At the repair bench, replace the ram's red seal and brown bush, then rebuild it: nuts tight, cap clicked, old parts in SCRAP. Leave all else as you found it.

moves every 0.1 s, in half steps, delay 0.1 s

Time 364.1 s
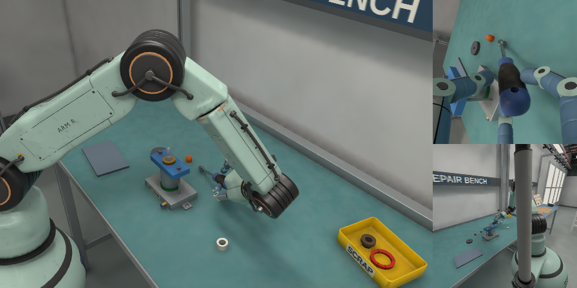C534 R515661442466550580521587455036t500477647i525515647m478514647e479564398

R505554484
R504548489i499499500m501499500
R504538494
R503528496
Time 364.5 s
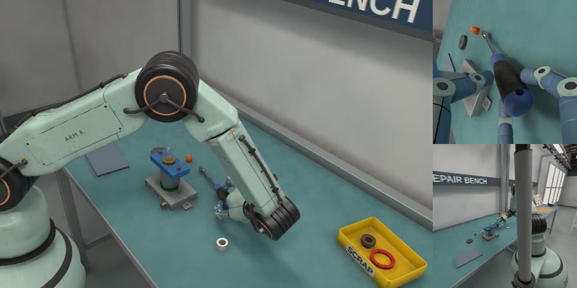C534 R516671439465550580521587455036t500477647i525515647m478514647e485573396

R501518497i499499499m501499499
R499510498
Ri499499499
Rm501499499
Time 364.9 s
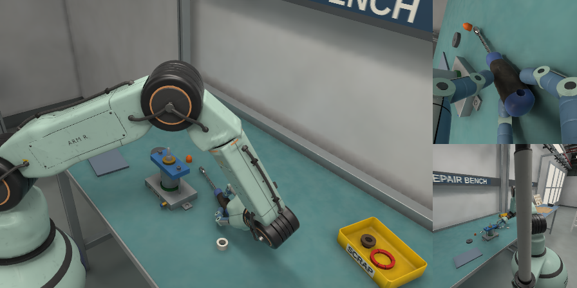C534 R517677438466550580521587455035t500477647i525514647m478513647e486576395

hold
hold
Rm502500500
Rt500486500i510507500m490507500
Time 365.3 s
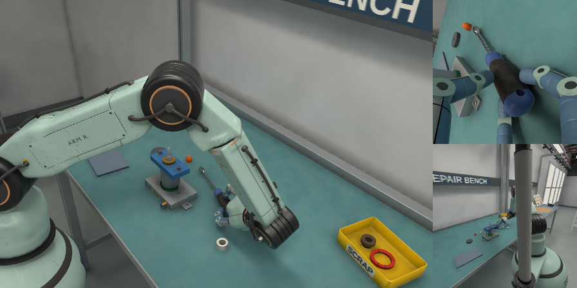C534 R517677438466550580521587455035t500477647i525513646m479512646e486576395

Rt500477500i521514500m479513500
Ri518511500
Ri508504500m489506500
Ri502503500
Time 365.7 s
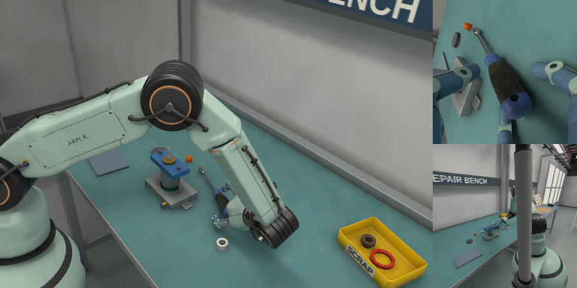C534 R517677438466550580521587455065t500460647i536520646m466520647e486576395

Rm497503500
hold
Ri501503501m497504501
R500502500i501504501
Rm497505501
R500492500
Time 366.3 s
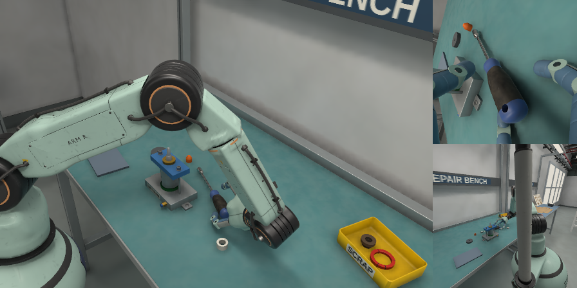C534 R517676438466550580521587455075t500454647i540522646m460521646e486576395

R500472500i501504500m498505500
R500452500i500501500m500502500
R500438500i499499500m501498500
R499444503496494488500i499498500m502497500
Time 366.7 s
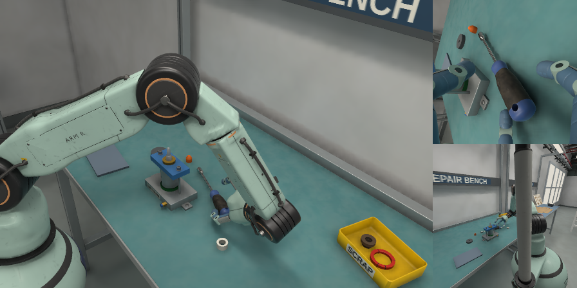C534 R517671438466550580521587454080t500454647i541525647m458526647e484572395

R498462510490482467500
R496478515486468449500
R495488516481458438500
R496494515478452437500
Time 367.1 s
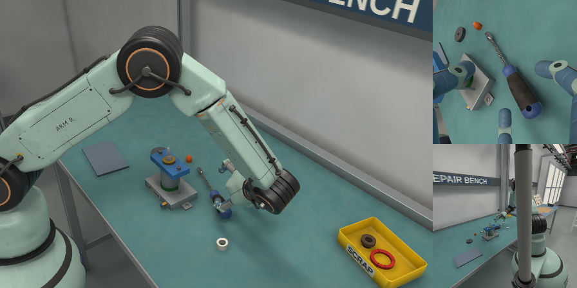C534 R516662439469562572545576454077t500454647i540524647m460523647e476560399

R497496513474446439500
R497496513472442443500
R498496514470440448500
R498498514469436455500
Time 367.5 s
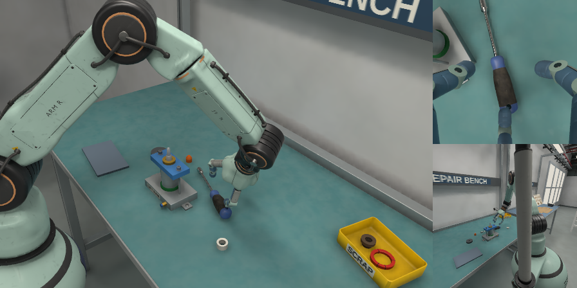C534 R516662442479585548587538470077t500454647i540524647m460523647e465550407

R496500515467434460500
R496502515464432464500
R495502518463430469500
R497510517467444478500
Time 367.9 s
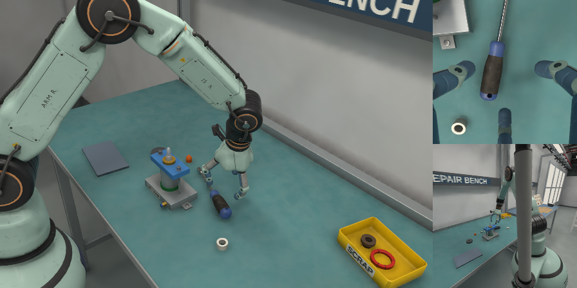C534 R516662444490597522599509506077t500454647i540523647m460523647e457545415

R498522510480468487500
R500524504491486495500
R498512501497496499500
hold
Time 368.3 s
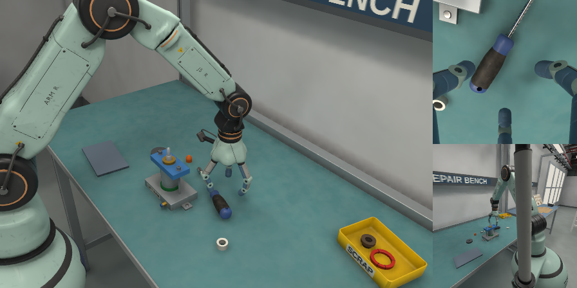C534 R515666446500600501592499540077t500454647i540523647m460523647e455545420

hold
hold
R497508495500502500500
R493516490500504500500
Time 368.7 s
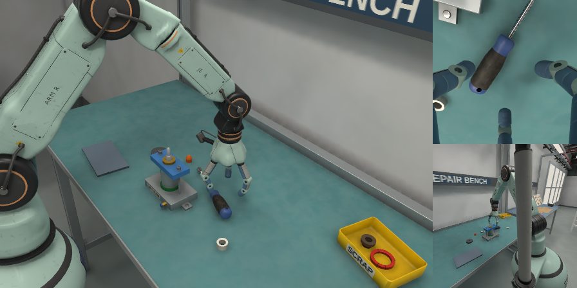C534 R515666446500600501592499540077t500454647i540523647m460523647e455545421

R490522489500504500500
R488524490500504500500
R492528493
R498530496
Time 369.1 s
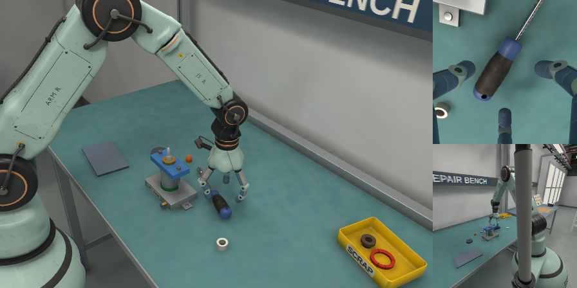C534 R513670444500600501593499537077t500454647i540523647m460523647e456546420

R499528498
R500526500
R498522501
R500516500
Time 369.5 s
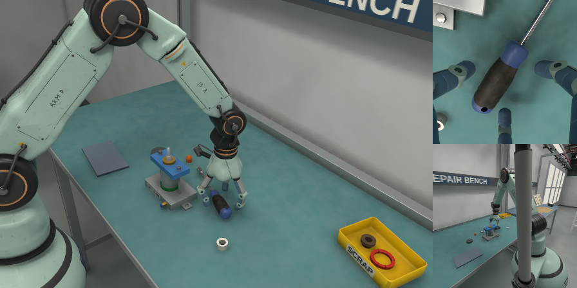C534 R513676443500600501593499537077t500454647i540523647m460523647e459549422

R500508500
hold
R500500500
hold
Rt500506500i495497500m505497500
Rt500512500i490494500m511494500
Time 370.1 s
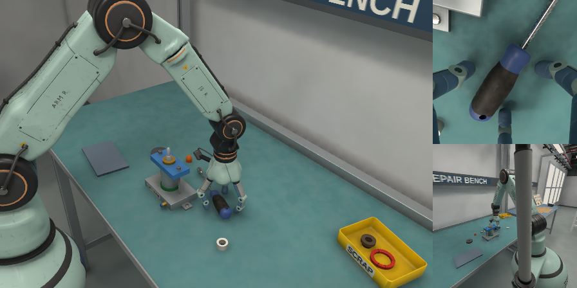C534 R513679443500600501593499537077t500454647i540523647m460523647e460550422

Rt500512500i490494500m511494500
Rt500512500i489493500m511494500
Rt500513500i489493500m511493500
Rt500511500i489493500m510494500
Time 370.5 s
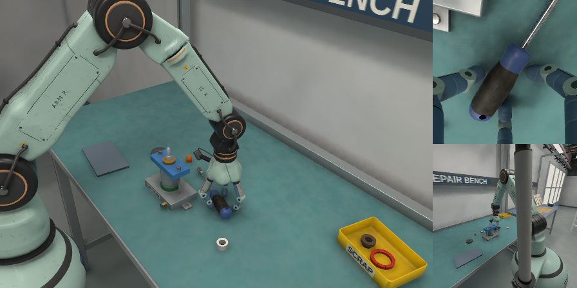C534 R513679443500600501593499537051t500467647i530517647m471517647e460550422

Rt500503498i495497497m505496497
Rt500509495i490494494m513491493
Rt500516492i483490490m519486488
Ri486491493m517488491
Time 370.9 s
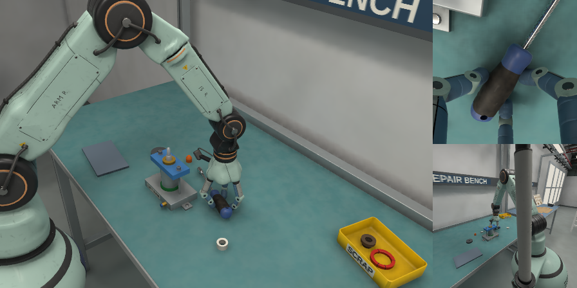C534 R513679443500600501593499537038t500471647i521513645m478514646e460550422

Rt500520492i488490494m513487493
Rt500521491i493489496m506488496
R500498500t500520492m505487496
R500484500i494488496m505486496
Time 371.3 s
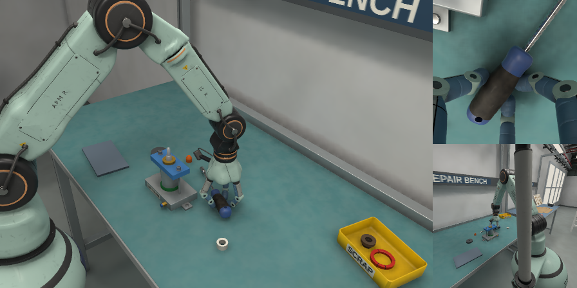C534 R513679443500600501593499537029t500472646i515512643m486513643e460550422

R499470498500504500500
R495464489500516500500t500519492i495487495m504485495
R488466479500528500500
R486476476500540500500t500520492i495486495m503485496
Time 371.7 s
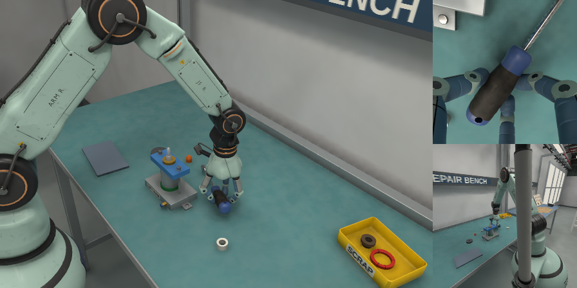C534 R513674442501600501595499532029t500471646i515512644m486512643e457547421

R486486476500548500500
R488492475500552500500i496487496m502486497
R488496477499552503500
R489498478499550503500t500521491i498486495m501486496
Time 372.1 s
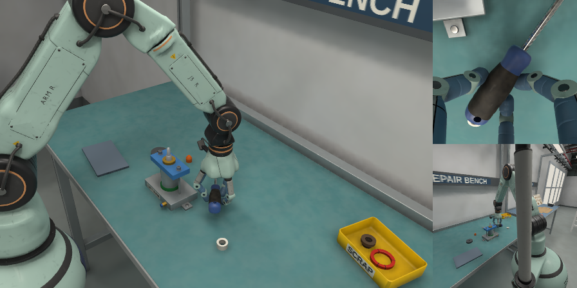C534 R510670437501600501600499499029t500470647i515511644m485511643e453543417

R488498479500550500500
R488498481500550500500
R488500481500550500500t500522491i499487496m499486497
R490500480500552500500
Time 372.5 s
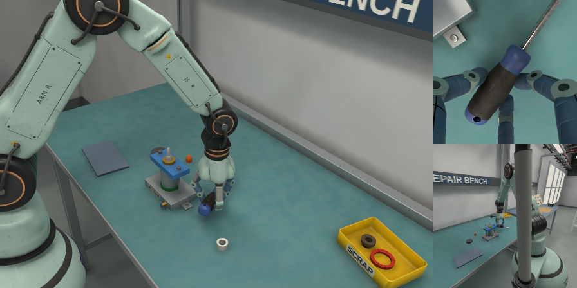C534 R507670433500600500592500462029t500470647i516510644m486510643e452542416

R490500480500552500500
R488500479500552500500
R488500479500550500500
R489502478500550500500
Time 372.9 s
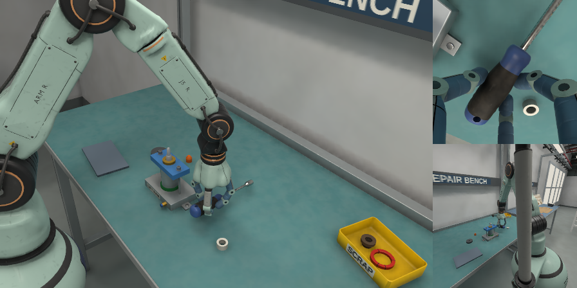C534 R505670429500600500574500433029t500470647i516510644m485510643e451540414

R488506477500550500500
R487510473500550500500
R485516474500546500500
R488526481499532498500
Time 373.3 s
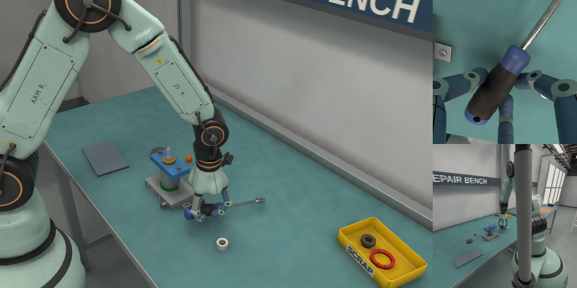C534 R503671424500600501543501410029t500470647i516510644m485510643e450540412

R492532488499516498500t500523490m499487498
R497530495500506500500
R499522498
R500512500
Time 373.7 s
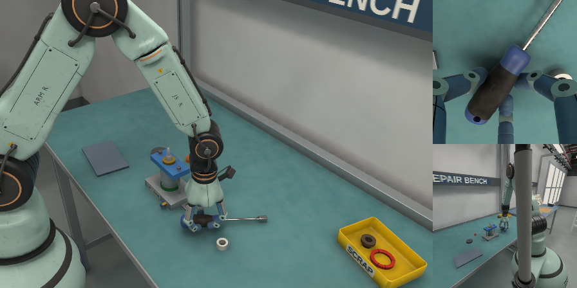C534 R501677420500600501524501403029t500470647i516510644m485510644e454542412

hold
hold
R500500500t500518493i497494498m502493498
Rt500506498i500497499m500496499
Rt500499500i501500500m499500500
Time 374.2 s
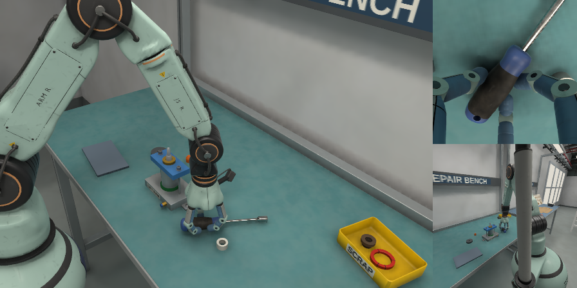C534 R501679420500600501524501403029t500470647i515510643m485511644e455543412

Rt500497500i503501500m497501500
Rt500495499i505502500m495502500
Rt500487499i519509502m481509502
Rt500489500
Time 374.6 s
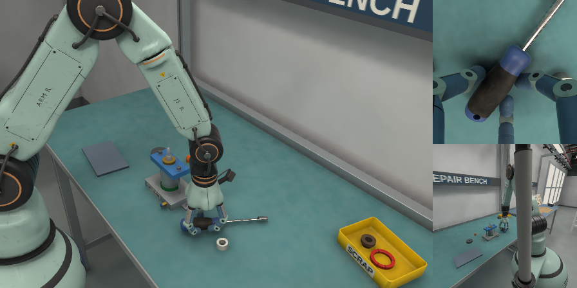C534 R501679420500600501524501403034t500466647i517512643m484512644e455543412

Rt500496500i513506502
Rt500502500i506503501
Rm497501501
hold
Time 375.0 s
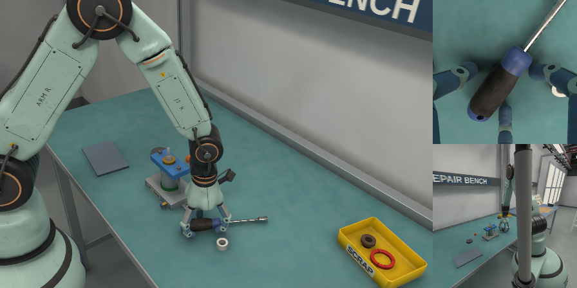C534 R501679420500600501524501403065t500457646i534520646m466520646e455543412

hold
R500496500
R500478500
R500458500
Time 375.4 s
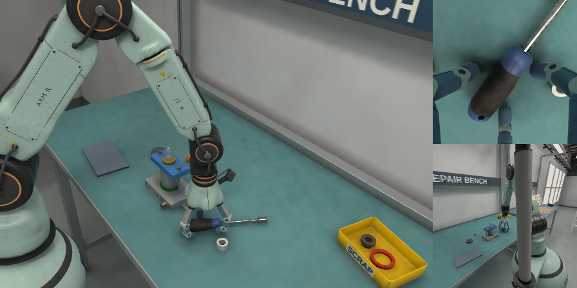C534 R501679420500600501524501403066t500459646i535520646m464521647e455542412

R501446497500498500500
R505448493498490501500
R520464481500462500500
R532480471500434500500
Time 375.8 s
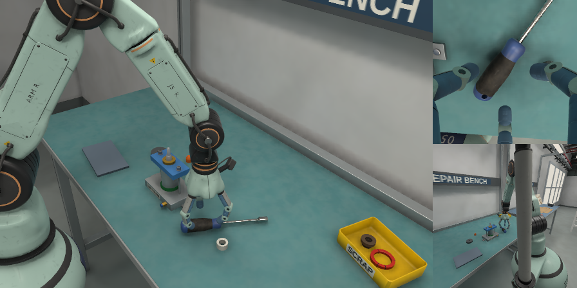C534 R501668419500600500527500404066t500459646i535520646m464521647e448538410

R537492466500418500500
R537498466500412500500
R535508467500416500500
R533516468500428500500
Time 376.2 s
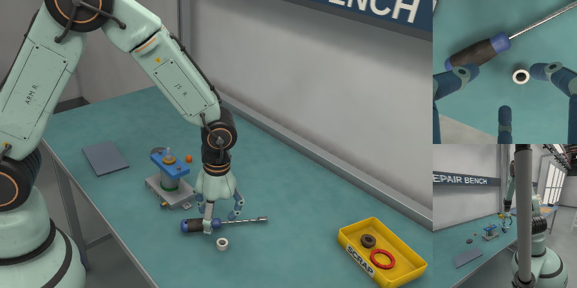C534 R508666413500600501575500433066t500459646i535520646m464521647e450538407

R523526480500456500500
R509530491500482500500
R501520497
hold
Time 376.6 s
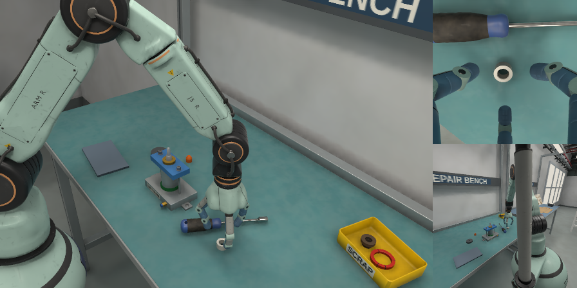C534 R513670408500600501593500463066t500459646i535520646m464521647e456542406

R500502500
hold
R500502500t500505501i496497501m505497500
R497510499t500510501i492495501
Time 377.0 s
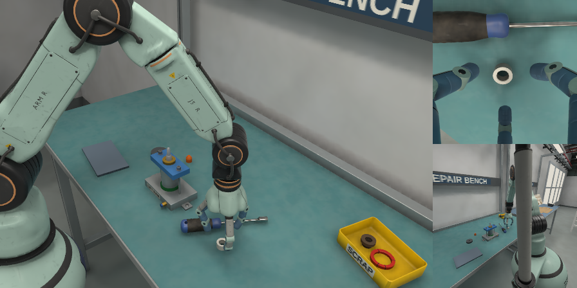C534 R513672408500600501593500464066t500459646i535520646m464521647e457543406

R496522496t500505500i496498500m505497500
R498528496t500505500i495497500m505497500
R499530498t500503499i498499499m502499499
R500526500t500507498i492496498m506496498
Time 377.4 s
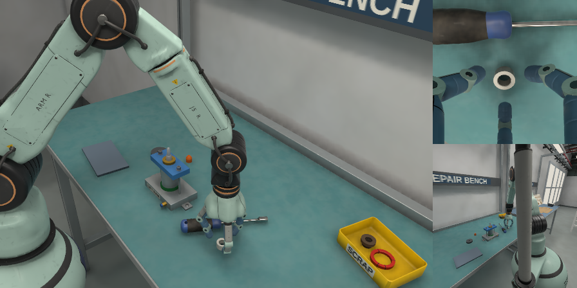C534 R513676407500600501593500464051t500467647i529516647m471517647e459544406

R500520500t500501500i499500500m501499500
Rt500505499i494497499m507496499
Rt500498501i502501501m500500501
hold
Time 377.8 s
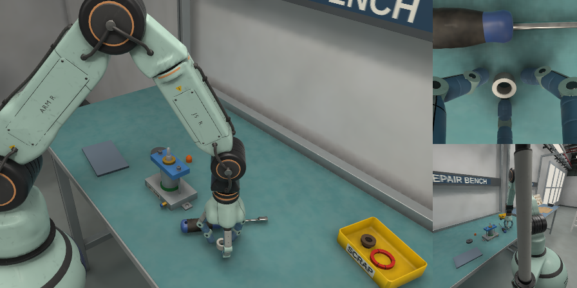C534 R513680407500600501593500464041t500472646i524514646m475514646e462547406

hold
Rt500512500i490494500m510494500
Rt500512500i490494500m510494500
Rt500511500i490494500m510495500
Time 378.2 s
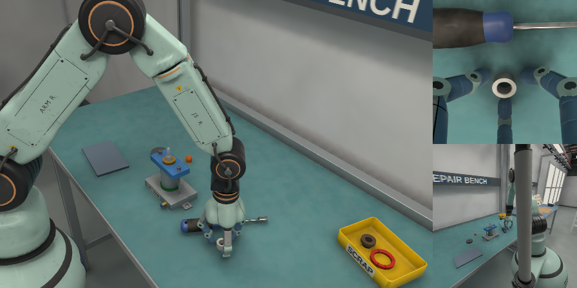C534 R513680407500600501593500464034t500476647i522513647m478512647e462547406

Rt500504499i495497498m505497498
Rt500507496i491495495m509495495
Rt500510494i486492492m514492492
R500492500t500510495i487493493
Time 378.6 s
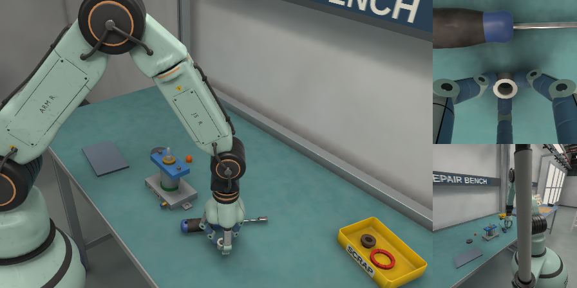C534 R513680407500600501593500464023t500481646i517510646m483510646e462547406

R500476500
R498456501
R497440504
R487432515
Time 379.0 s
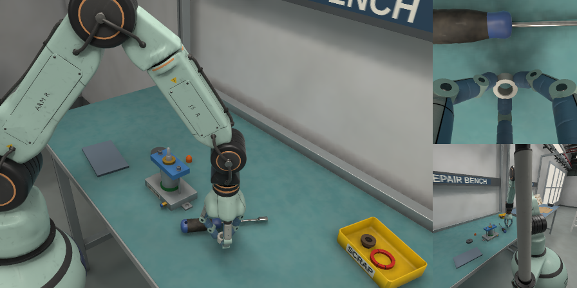C534 R512673407500600501593500464022t500482646i517510646m483509646e458544406

R473432536
R458438559
R447444573
R442448578500500500500
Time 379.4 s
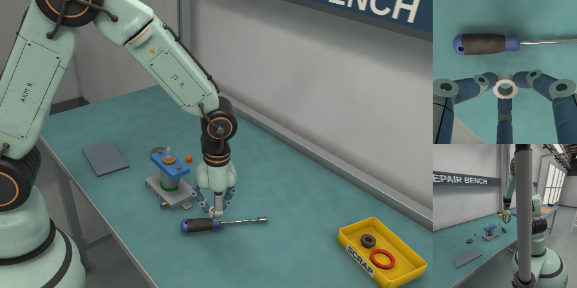C534 R506659417501600501593500464022t500482646i517510646m483509646e446536407

R443450579
R441452580
R443452579
R446454576
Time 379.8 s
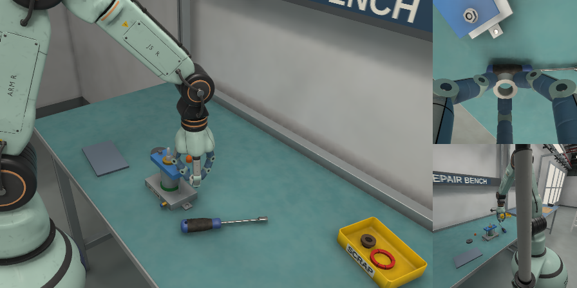C534 R493648434501600500593499464022t500482646i517510646m483509646e431530409

R449458572
R454462565
R459468558
R465476551
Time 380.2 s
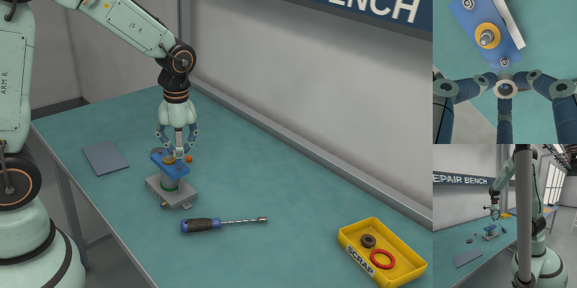C534 R482639448501600500593499464022t500482646i517510646m483509646e422528408

R470488544
R477502534
R485516523
R494518510
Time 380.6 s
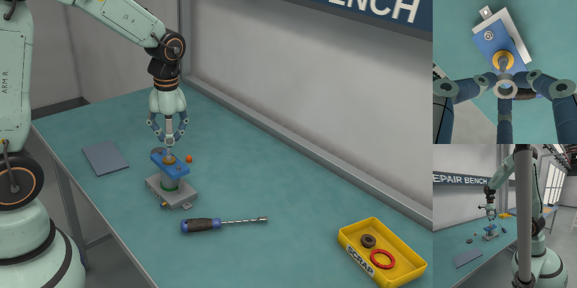C534 R476637457501600501593500464022t500482646i517510646m483509646e420527409

R497510504500500500500
hold
R500500500
hold
R502504499
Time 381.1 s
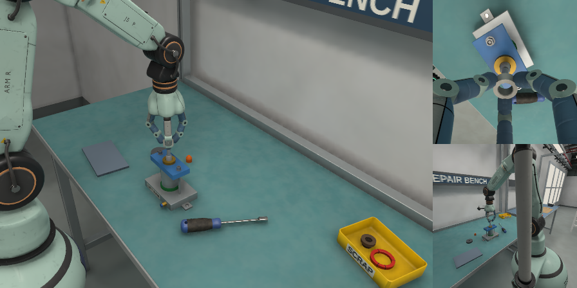C534 R475639458501600500593500464022t500482646i517510646m483509646e421528410

R502510499501500502500
R502520499
R502528499
R500530500
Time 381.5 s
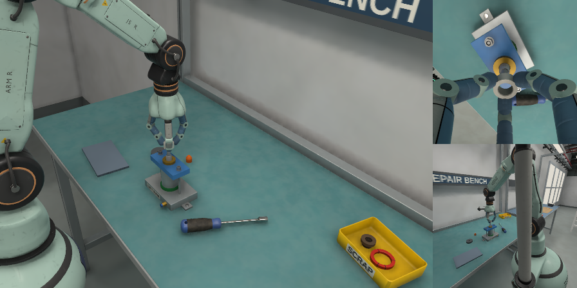C534 R476642458500600501593501464022t500482646i517510646m483509646e422528411

R500528500
R500526500
R500522500
R500518500
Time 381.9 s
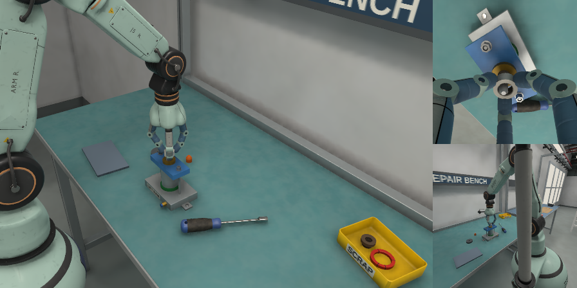C534 R476648458500600501593501464022t500482646i517510646m483509646e426530413

R500516500
R500510500
hold
hold
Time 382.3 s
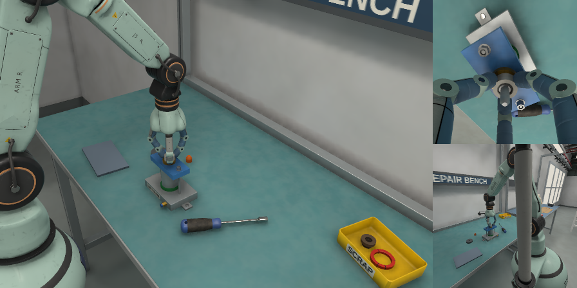C534 R476651458500600501593501464022t500482646i517510646m483509646e427530415

Rt500504498i494496497m506496497
Rt500499500i499500500m501500500
Rt500498500i502501500m498501500
Rt500496500i503502500m497502500
Rt500490500i509506500m491506500
Rt500477500i519511500m481512500
Rt500481500m483510500
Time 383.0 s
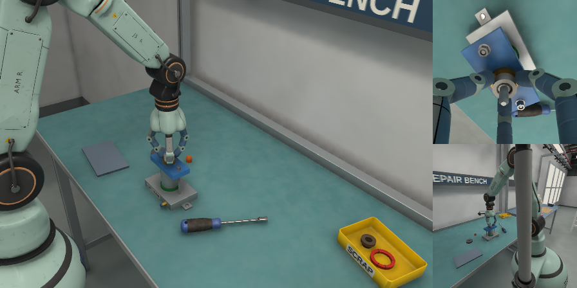C534 R476651458500600501593500464032t500476646i521512646m479512646e427530415

Rt500489500i511506500m489506500
hold
hold
hold
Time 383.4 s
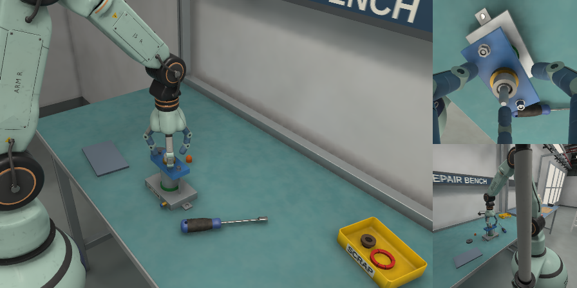C534 R476651458500600501593500464069t500457646i537521646m463521646e427530415

hold
R500488500
R500468500
R500448500
R500436500
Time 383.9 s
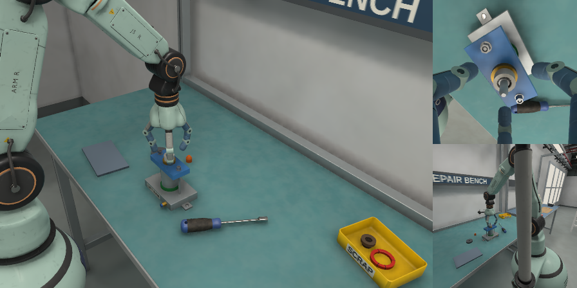C534 R476648458500600501593500464069t500457646i537521646m463521646e425529413

R496442511
R492462529
R485486550
R479508571
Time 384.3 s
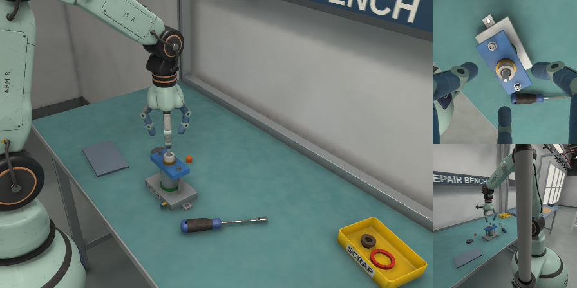C534 R474636462500600501593500464069t500457646i537521646m463521646e421528410

R475524586
R473532594
R470538597
R470544597502500499500
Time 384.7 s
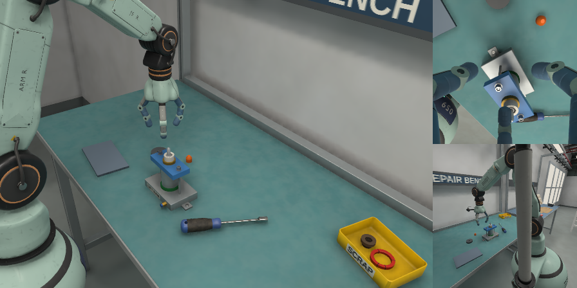C534 R468641480500600500593500464069t500457646i537521646m463521646e425531419

R474552587
R478560573
R482566558
R487568542
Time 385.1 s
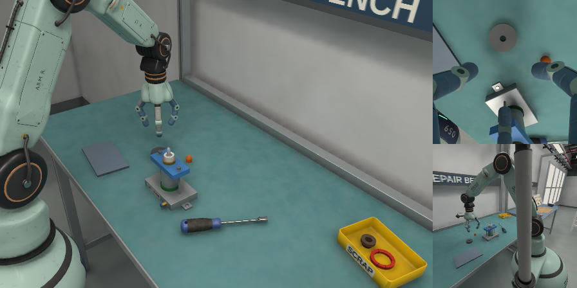C534 R463653498500600500593500464069t500457646i537521646m463521646e430538434

R492566529
R495560516
R497552508
R500542504
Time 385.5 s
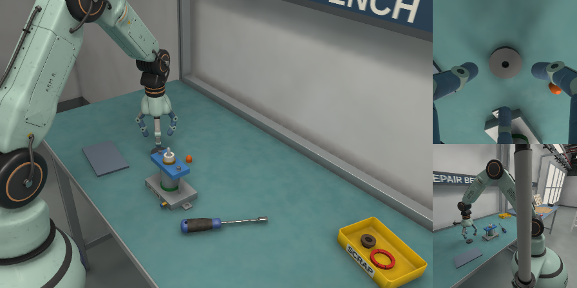C534 R461666504500600500593500464069t500457646i537521646m463521646e433545444

R501528502
R500514500
hold
hold
